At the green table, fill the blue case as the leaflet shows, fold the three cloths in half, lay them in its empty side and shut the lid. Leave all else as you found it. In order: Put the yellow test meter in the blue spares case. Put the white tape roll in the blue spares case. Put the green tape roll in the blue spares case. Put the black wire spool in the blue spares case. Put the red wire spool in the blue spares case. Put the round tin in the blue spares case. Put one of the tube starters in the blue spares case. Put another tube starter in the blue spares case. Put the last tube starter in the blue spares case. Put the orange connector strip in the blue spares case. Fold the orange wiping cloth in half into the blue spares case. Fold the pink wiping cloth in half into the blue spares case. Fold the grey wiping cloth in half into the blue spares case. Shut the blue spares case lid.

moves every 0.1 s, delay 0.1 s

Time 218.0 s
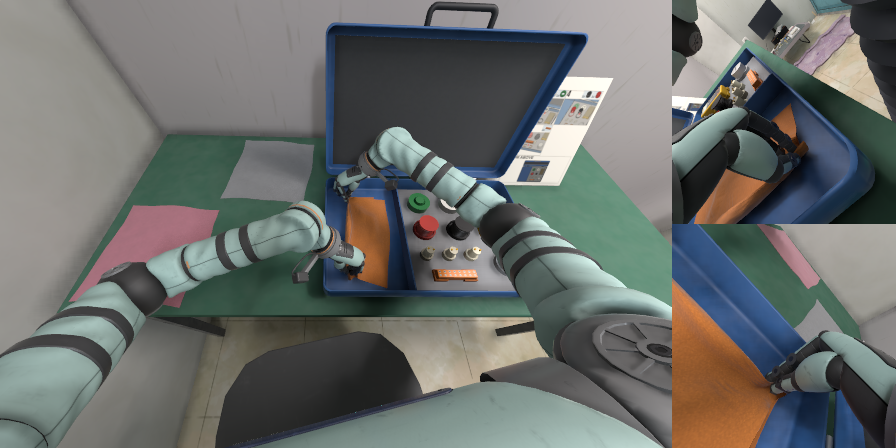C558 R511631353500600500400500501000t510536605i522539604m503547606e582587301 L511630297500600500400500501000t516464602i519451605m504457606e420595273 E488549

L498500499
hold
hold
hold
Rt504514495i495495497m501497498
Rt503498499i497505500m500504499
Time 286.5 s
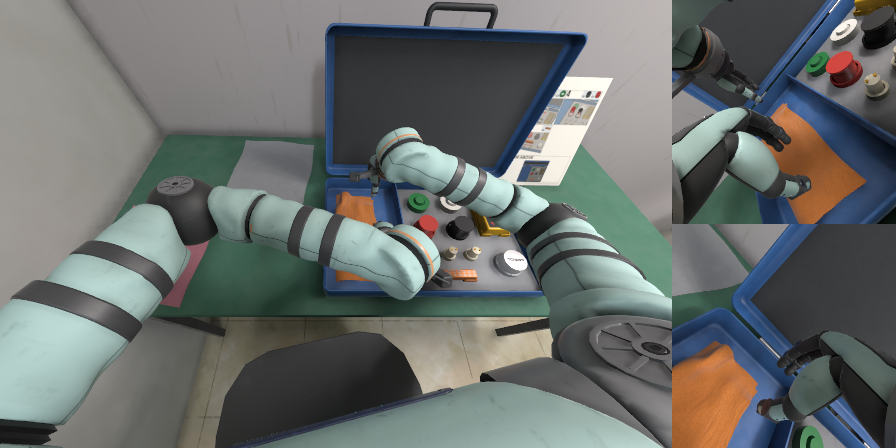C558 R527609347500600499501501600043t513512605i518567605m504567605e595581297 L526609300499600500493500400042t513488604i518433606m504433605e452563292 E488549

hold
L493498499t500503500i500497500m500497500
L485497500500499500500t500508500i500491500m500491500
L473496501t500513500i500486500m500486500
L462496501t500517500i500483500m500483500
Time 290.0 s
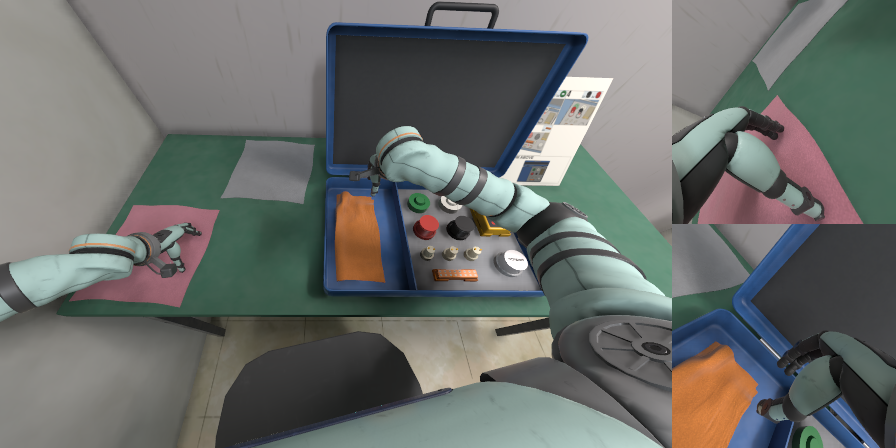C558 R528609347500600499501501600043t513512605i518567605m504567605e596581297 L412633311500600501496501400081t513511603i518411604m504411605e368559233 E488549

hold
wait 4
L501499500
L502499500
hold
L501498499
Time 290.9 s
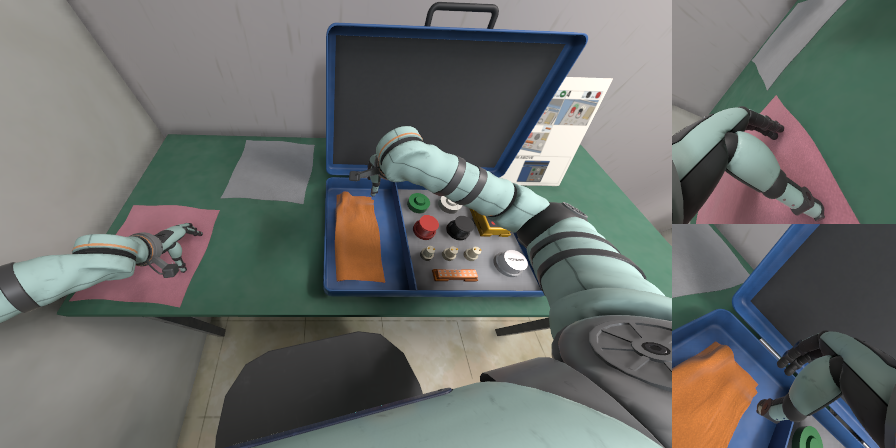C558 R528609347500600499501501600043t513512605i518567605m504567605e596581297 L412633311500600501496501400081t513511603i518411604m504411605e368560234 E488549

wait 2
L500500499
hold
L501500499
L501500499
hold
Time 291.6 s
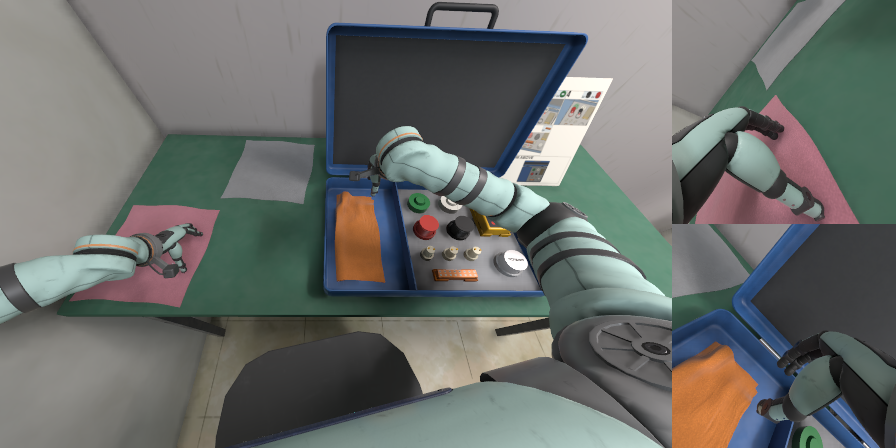C558 R528609347500600499501501600043t513512605i518567605m504567605e596581297 L412634311500600501496501400081t513511603i518411604m503411605e369560234 E488549

L501500499
hold
L500501499
hold
L501500499
L502500499
L504501499
L509501500
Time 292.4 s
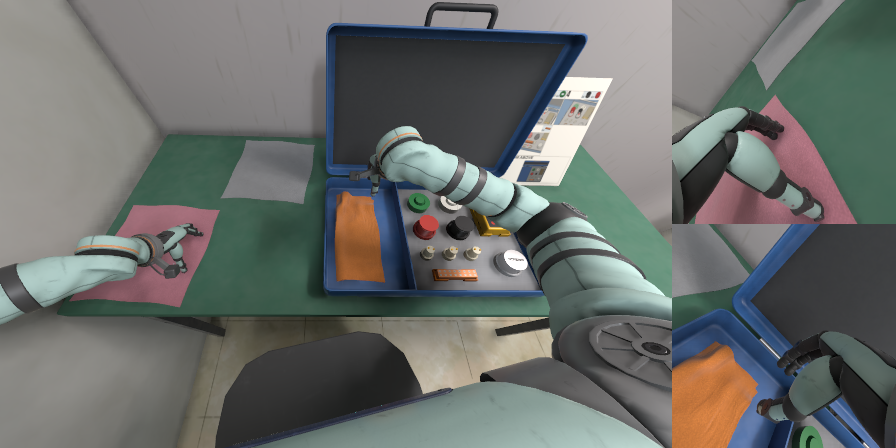C558 R528609348500600499501501600043t513512605i518567605m504567605e596581298 L413634311500600502496502400081t512511603i518411604m502411605e369560234 E488549

L513500500t502499500m501499500
L517500499m502499500
L521500500500499499500
L524500500t503499501m503500501
L526500500t504499501m503501501
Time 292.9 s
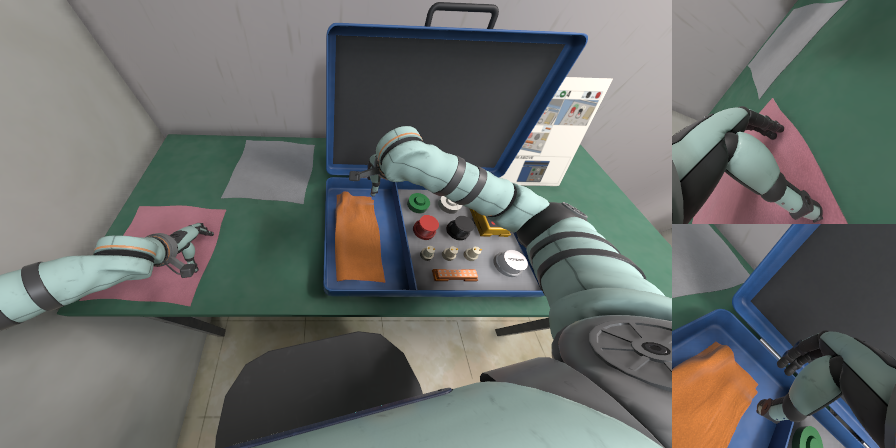C558 R528609348500600499501501600043t513512605i518567605m504567605e596581297 L422634311500600502497502400081t510511603i518411604m502409605e371565238 E488549

L527500500t505498500
L527500499
L527500499t505498500m502502500
L526500500499499500500t504498501m502502500
L526500500t504497501
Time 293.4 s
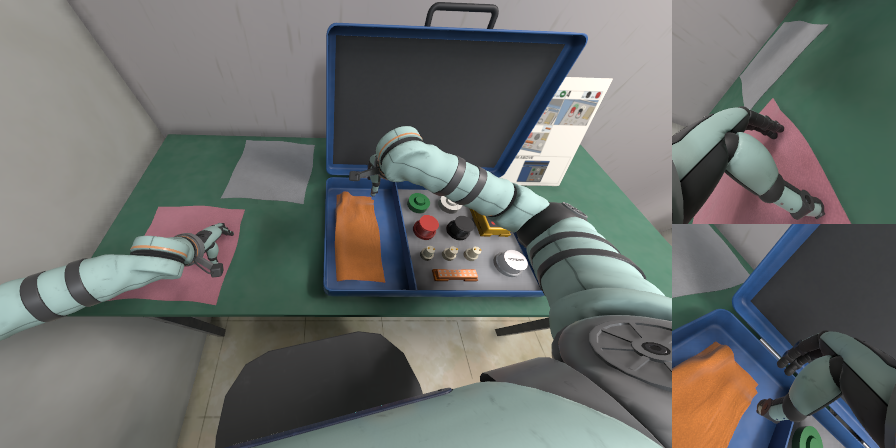C558 R528609348500600499501501600043t513512605i518567605m504567605e596581297 L435634312500600502498502400081t514510603i518411604m503410605e376573245 E488549

L527501500t503497501m502502500
L527501500t502496501
L527500499
L527501499t503496501
L527501500500499500500t503498500
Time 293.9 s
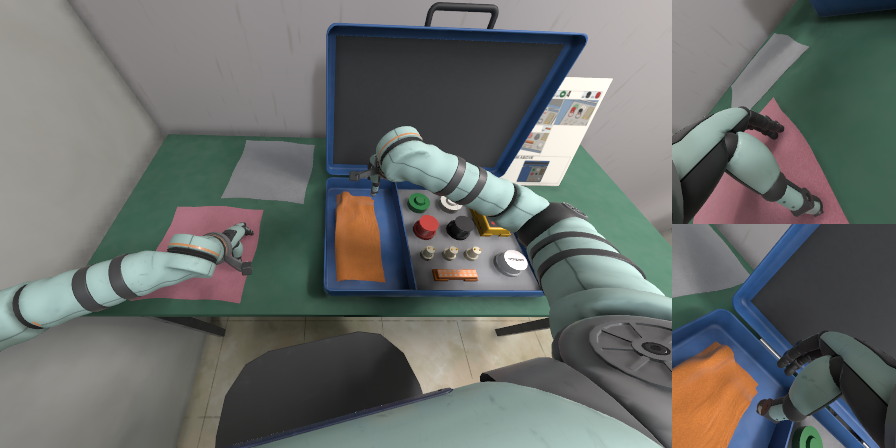C558 R528609348500600499501501600043t513512605i518567605m504567605e596581297 L449634312500600501498501400081t512508603i518411604m504411605e383581253 E488549

L527501499
L527500499t505499500
L526500500m501501501
L526500500t504499500
L526500499m501500501
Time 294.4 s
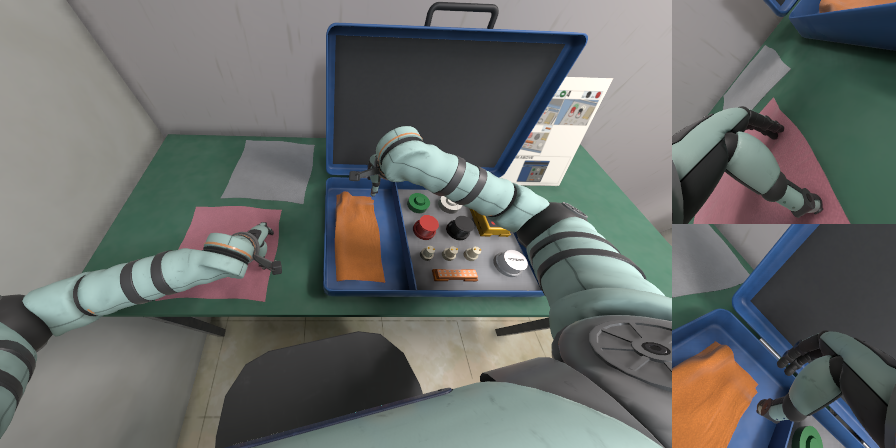C558 R528609347500600499501501600043t513512605i518567605m504567605e596581297 L462634312500600501499501400081t514507603i518411604m503411605e393588260 E488549

L526501499500499499500
L526501500
L526500500
L525500499
L522501499m502502501
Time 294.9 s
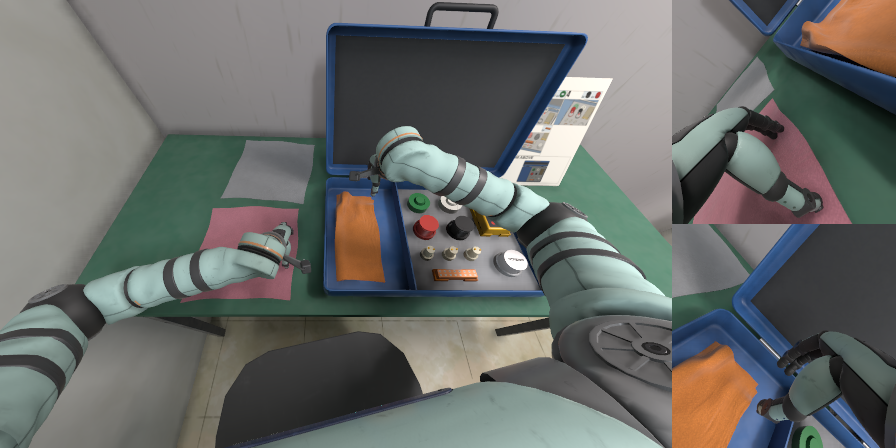C558 R528609347500600499501501600043t513512605i518567605m504567605e596581297 L476634313500600502501502400081t515506603i518411604m503409605e405594265 E488549

L518501499t501499501
L515501499
L511501499t501499500
L506501499m502503500
L504501498m503503500
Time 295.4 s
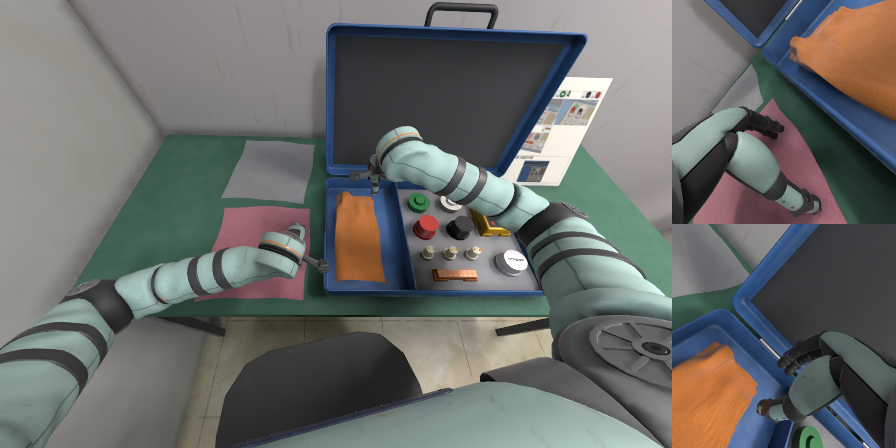C558 R528609348500600499501501600043t513512605i518567605m504567605e596581297 L482634313500600502501502400081t513506603i518411604m503410606e410596267 E488549

hold
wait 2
Lt503500501
hold
Lm501503501
hold
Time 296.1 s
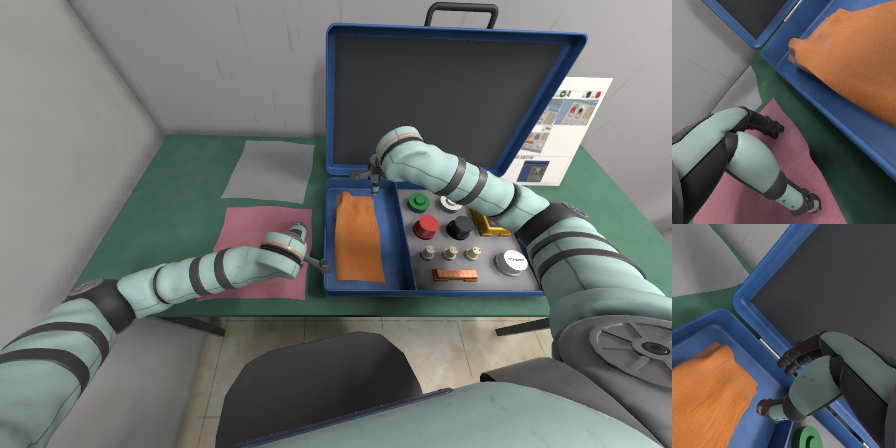C558 R528609347500600499501501600043t513512605i518567605m504567605e596581297 L482634313500600501500501400081t513505604i518411604m505411605e411597267 E488549

Lt504500500
Rt500501500 Lt502494502i500503501m499504500
R499498499500499500500i500499500m500499500 L500499499t501488502i500508501m499508500
R497498499500497500500 L500497499t500485501i500511501m499512500
R494498499501495500500 L499494499t500488500i500512500m499512500
R490498499501492500500 L498490498500502500500t500492500i500511500m500512500
R485498498500490500500 L496489495500506500500t500498500i500511500m500512500
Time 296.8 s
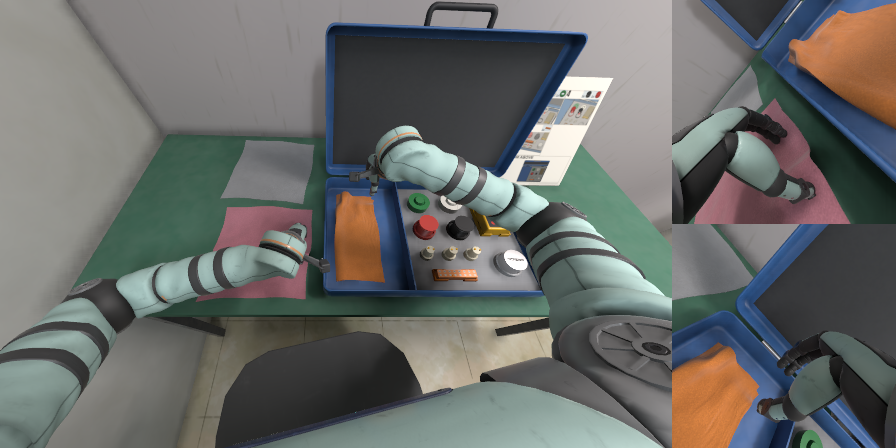C558 R526609347500600500495500600041t513513605i518566605m504566605e595581297 L482632313500600501500501400056t513492605i518424605m503423605e410596267 E488549

R481499497500489500500 L494489494500508500500t500496500i500505500m500505500
R478500497500487500500 L492490493500511500500t500497500i500504500m500505500
R476500497500486500500 L491492492500514500500i500503500
R475499497500486500500 L491493491500515500500
R475500497501486500500 L491492491499515500500t500491499i500507499m500504499
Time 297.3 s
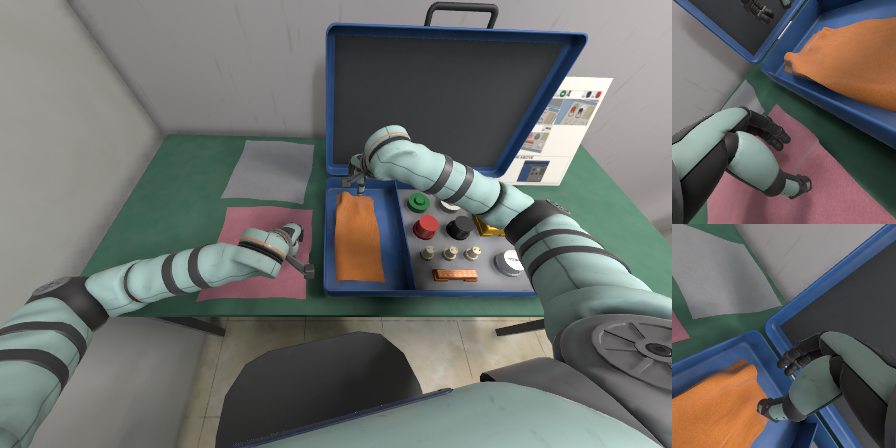C558 R514609347501600500471500596041t513513605i518566605m504566605e589582300 L478628309500600501479501402043t513488605i518433606m504433606e400590266 E488549

R474500497501486501500 L491492491499515500500t500499500i500502500m500501500
R475500497500486501500 L491492491500515500500i500499500e479482494
R475500497500486500500 L491493491500516500500
R475500497500486500500 L491493491500516500500t500502500m500499500
R475500497500486500500 L490492492499515500500
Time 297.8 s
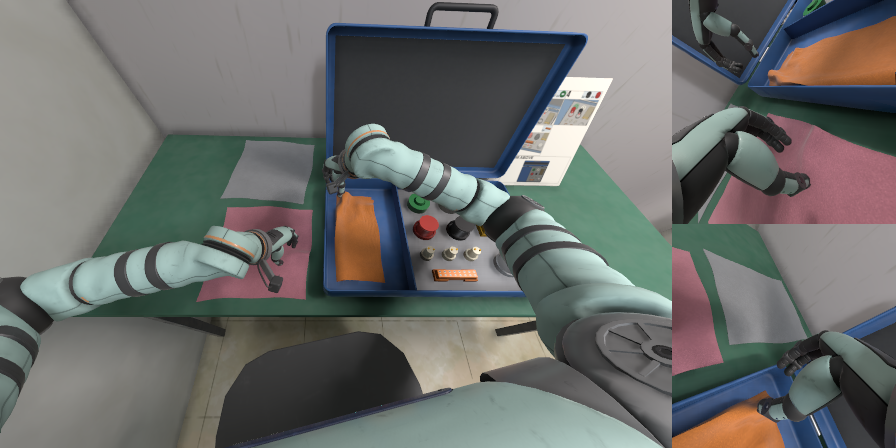C558 R500610346501600500446500584041t513513605i518566605m504566605e581583304 L473624305500600501451501413039t513487605i518435605m504434605e389581262 E488549

R475500497500486501500 L491492491499515500500
R476501497500486501500 L491493491500515500500
R477502497500486500500 L491495491500515500500
R477503497500486500500 L492497491499515500500
R478505498500486501500 L492498490499515500500
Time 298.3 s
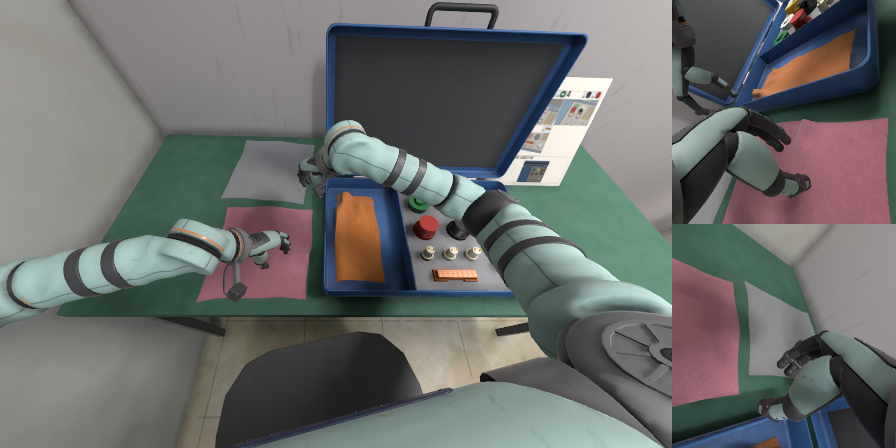C558 R486612345501600500425501566041t513513605i518566605m504566605e571583306 L468621300500600500428500431041t513487605i518434605m504434605e382572257 E488549

R480506498500486501500 L491500490500515499500
R480507497500486500500 L491502490500515499500
R480508498501486500500 L492503490500515500500
R480508498501486501500 L492502490500515501500
R481508498500486501500 L492502490500516500500
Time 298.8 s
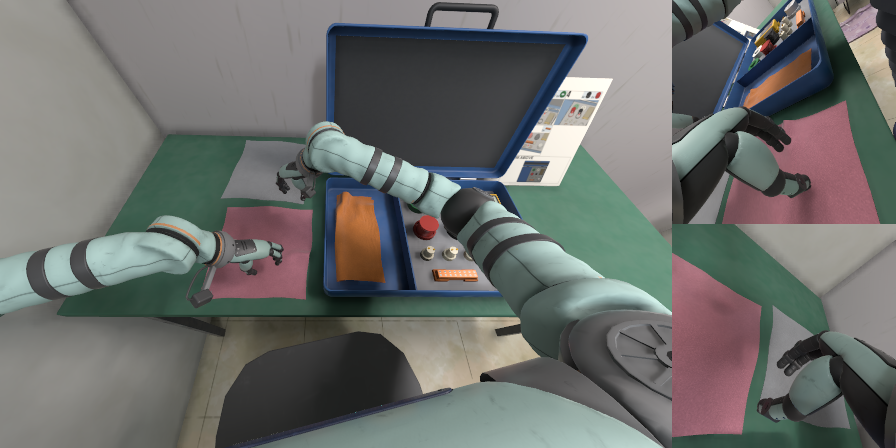C558 R474617344501600500410500544041t513513605i518566605m504566605e562584307 L463622295501600500411501455041t513487605i518434605m504434605e377566253 E488549

R481508498500486500500 L491502490500516500500
R480507498500486500500 L491502490500515500500
R480508497500486501500 L492502490500515500500
R481508497501486501500 L492503490500515500500
R482507498501487500500 L493503491500515500500
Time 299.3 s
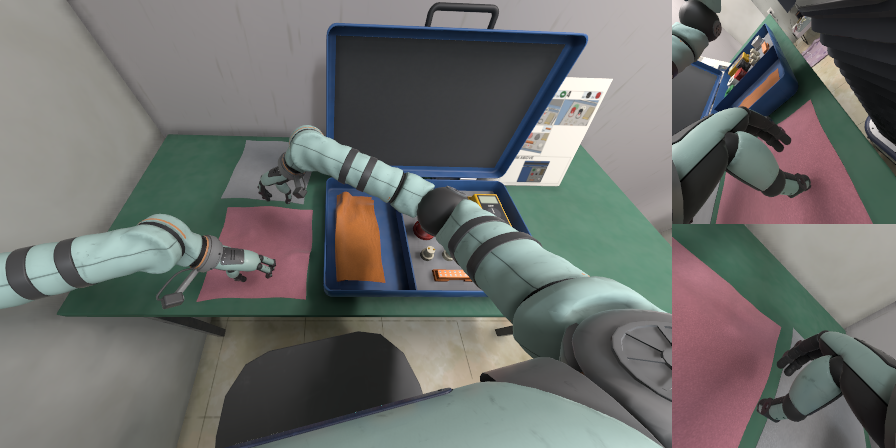C558 R463622343500600500402500517041t513513605i518566605m504566605e549583307 L458624290501600500402501483041t513487605i518434605m504434605e375563250 E488549

R486508498500490500500 L495504492500512500500
R490509499500492500500 L496506494500509500500
R494510499500495500500 L498508496500506501500
R498510499500498501500 L500509498
R500510499 L501510498
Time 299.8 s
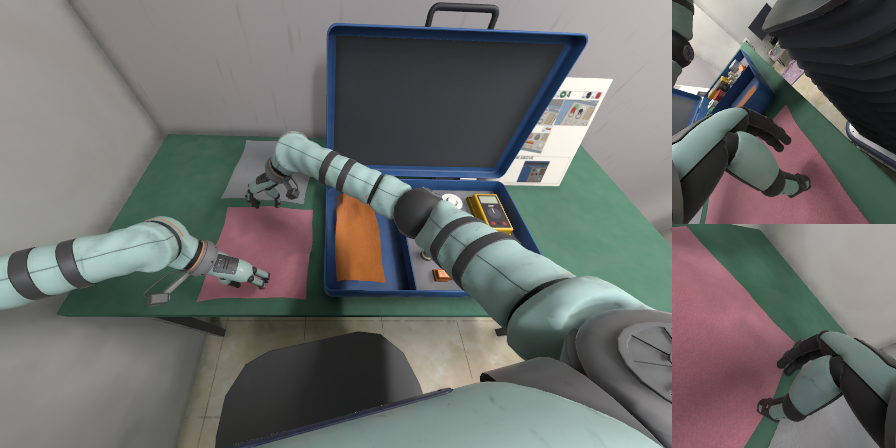C558 R456628343500600500400500501041t513513605i518566605m504566605e541583305 L455628287501600500400501501041t513487605i518434605m504434605e375564249 E488549

R501509499501500500500 L501510499
R502506499 L501507499
R501503499 L501504499
R501501499
hold
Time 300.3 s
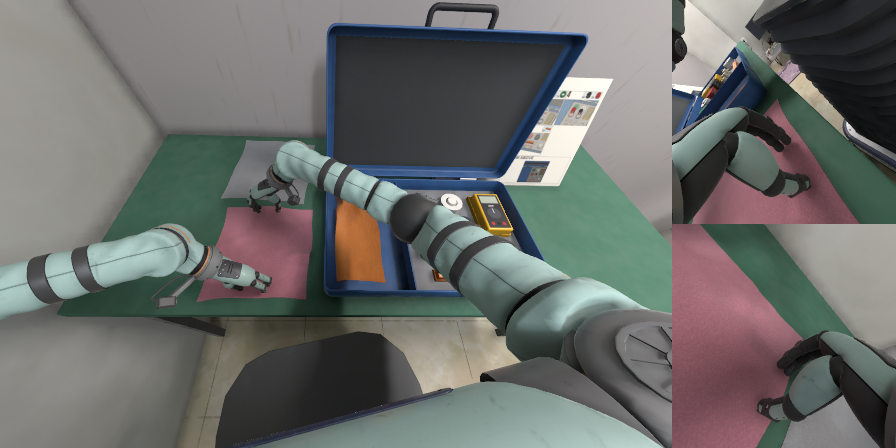C558 R456633343500600500400500501041t513513605i518566605m504566605e540585304 L455633287501600500400501500041t513487605i518434605m504434605e376567249 E488549

hold
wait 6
R503498499
hold
R502498499
hold
